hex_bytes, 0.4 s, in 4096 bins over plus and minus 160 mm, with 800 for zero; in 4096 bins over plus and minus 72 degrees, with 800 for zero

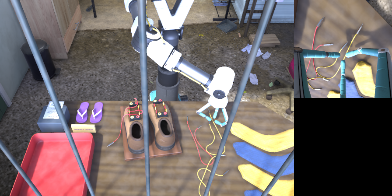R 303 1011 795, 0 100 -1, 100 0 7, 19, tips 0 -16 167, 14 8 167, -14 8 167. Base. Camera 1835, -1 72 69, 100 2 0

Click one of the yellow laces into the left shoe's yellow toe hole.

A638507CE8038007E1E44800800800800800800800800800800800800
